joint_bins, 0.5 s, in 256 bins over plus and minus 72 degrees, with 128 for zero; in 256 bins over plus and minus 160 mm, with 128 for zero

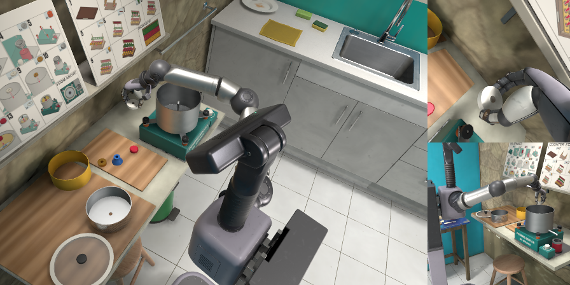R joints 127 47 57 78 -72 -54 12, 616 -212 217, 0 1 -100, 97 26 0, 37, tips 13 13 105, 20 63 105, 5 63 105, -8 36 48. Torso joints 754. Base. Camera -54 388 1020, 31 -60 -74, -79 -60 16

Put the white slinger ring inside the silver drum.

145 156 125 139 123 114 117 71 128 128 128 128 128 128 128 128 128 128 128 128 128 128 128 128
